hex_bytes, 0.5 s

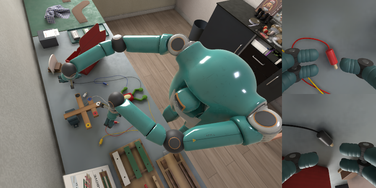R -372 830 604, -30 87 39, -90 -13 -42, 26, tips 0 -22 129, 12 21 131, -12 21 131. L -71 825 331, -11 99 -1, 43 6 90, 26, tips 0 22 130, 12 -21 131, -12 -21 131. Base. Camera 865, 9 84 53, 99 -11 0

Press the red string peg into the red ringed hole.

8607DD9148267F980BCA5800800800800800800800800800804805994800800800CAA800800800800800800800800800800800800
